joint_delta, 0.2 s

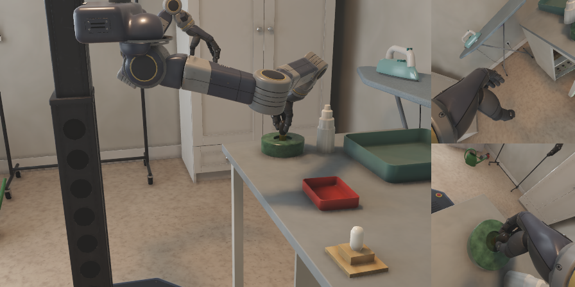R joints 16 78 -80 60 109 -77 -68, 515 14 884, 0 0 -100, -31 95 0, 17, tips 16 31 124, 21 63 125, 4 64 125, -12 59 122, -27 61 109. L joints -90 -67 143 109 76 -109 0, 348 447 1048, 0 0 -100, -100 0 0, 73, tips 15 -3 124, 21 -91 125, 4 -91 125, -12 -92 122, -28 -93 108. Torso joints 519. Base. Camera -3 -1386 1312, 20 93 -31, 98 -21 -2

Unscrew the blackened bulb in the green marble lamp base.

R453507515424519422382486t499501500i500500500r500501500l500500500 L501500500500501500500501t500500500i500500500m500500500r500500500l500499500 B500500500
